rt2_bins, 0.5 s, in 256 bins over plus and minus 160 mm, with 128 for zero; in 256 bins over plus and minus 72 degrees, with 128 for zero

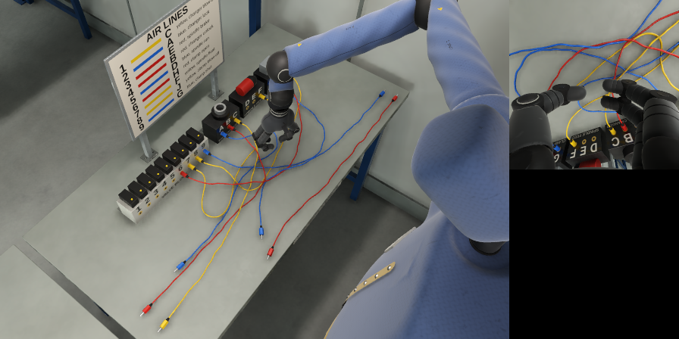R 696 -375 950, 6 -3 -100, 47 88 0, 24, tips 0 -24 159, 15 22 160, -15 22 160. Base. Camera 125 410 2230, 36 -42 -83, -76 -65 0

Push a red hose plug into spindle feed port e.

0 89 19 128 131 129 96 215 128 128 128 128 128 128 128 128 128 128 128 128
